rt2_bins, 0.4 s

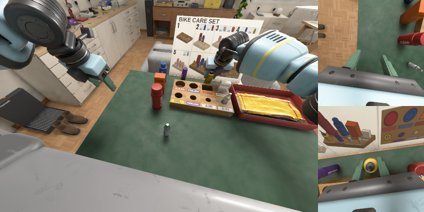R 741 -158 52, 37 3 -93, 7 -100 0, 34. L 445 269 159, 26 -4 -97, -14 -99 0, 60. Base. Head 12 52. Camera 197 16 416, 60 13 -79, 21 -98 0

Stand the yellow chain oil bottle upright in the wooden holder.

0 128 128 134 128 128 128 182 128 128 128 128 128 128 117 128 128 128 128 128
